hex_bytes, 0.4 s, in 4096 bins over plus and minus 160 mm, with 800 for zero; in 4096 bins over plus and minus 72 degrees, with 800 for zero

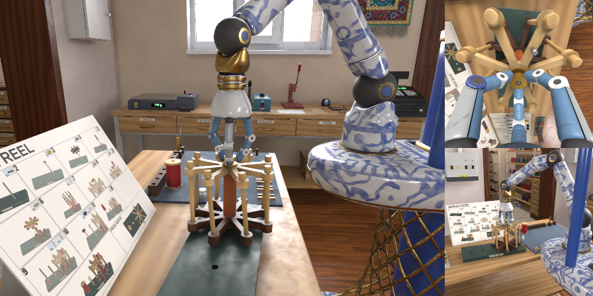R 19 211 651, 0 100 0, 81 0 -59, 19, tips 0 -18 146, 15 9 146, -15 8 146. Base. Camera 405, 0 28 96, 100 0 0

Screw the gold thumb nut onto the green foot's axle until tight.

7FD7FC8038047FD9F2F76800800800800800800800800800800800800
